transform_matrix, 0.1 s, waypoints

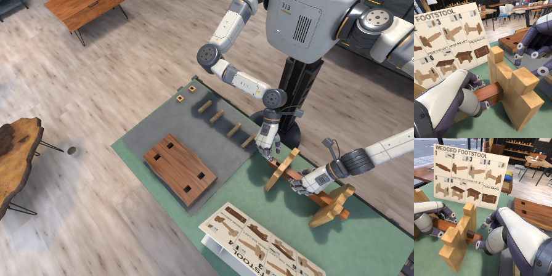R 474 230 149, -2 48 -88, 100 3 0, 17, tips 15 24 124, 15 69 125, 6 43 74, -10 41 66, -21 39 59. L 472 342 96, 0 -46 -89, -100 3 -1, 24, tips 15 -27 124, 21 -66 125, 4 -65 125, -12 -64 121, -28 -63 109. Base. Camera 838 333 946, -26 -39 -88, -71 70 -10
right matrix: -0.023 1.000 -0.015 0.474 0.877 0.027 0.480 0.230 0.480 -0.002 -0.877 0.149; gripper: 0.017; thumb: 0.015 0.024 0.124; index: 0.015 0.069 0.125; middle: 0.006 0.043 0.074; ring: -0.010 0.041 0.066; little: -0.021 0.039 0.059
left matrix: -0.032 -0.999 -0.001 0.472 -0.889 0.029 -0.457 0.342 0.456 -0.013 -0.890 0.096; gripper: 0.024; thumb: 0.015 -0.027 0.124; index: 0.021 -0.066 0.125; middle: 0.004 -0.065 0.125; ring: -0.012 -0.064 0.121; little: -0.028 -0.063 0.109
base: 0.000 0.000 0.000

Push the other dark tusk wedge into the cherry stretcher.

right matrix: -0.023 1.000 -0.014 0.474 0.877 0.027 0.480 0.252 0.481 -0.001 -0.877 0.153; thumb: 0.016 0.023 0.124; middle: 0.006 0.044 0.074; ring: -0.010 0.040 0.065; little: -0.022 0.039 0.060
left matrix: -0.033 -0.999 -0.007 0.472 -0.895 0.032 -0.445 0.343 0.445 -0.009 -0.895 0.096; gripper: 0.009; thumb: 0.018 -0.066 0.106; index: 0.020 -0.044 0.117; middle: 0.004 -0.054 0.121; ring: -0.012 -0.060 0.120; little: -0.028 -0.061 0.109
